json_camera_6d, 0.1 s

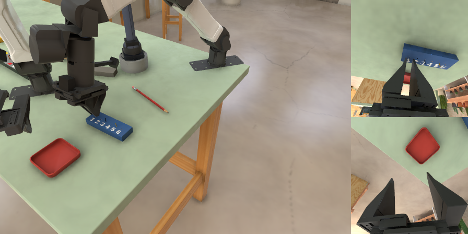R -317 28 450, 3 78 62, 94 -23 24, 75. L -213 -14 638, -16 88 45, 87 35 -36, 13. Camera 451, 1 -75 -67
{"right": {"position": [-0.317, 0.028, 0.450], "rotation": [-0.331, -0.578, 0.746, 0.943, -0.225, 0.244], "gripper": 0.075}, "left": {"position": [-0.213, -0.014, 0.638], "rotation": [0.475, -0.331, 0.816, 0.865, 0.346, -0.363], "gripper": 0.013}}

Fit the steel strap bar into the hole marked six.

{"right": {"position": [-0.317, 0.028, 0.450], "rotation": [-0.331, -0.579, 0.745, 0.943, -0.226, 0.244], "gripper": 0.075}, "left": {"position": [-0.213, -0.013, 0.639], "rotation": [0.476, -0.331, 0.815, 0.865, 0.346, -0.364], "gripper": 0.000}}
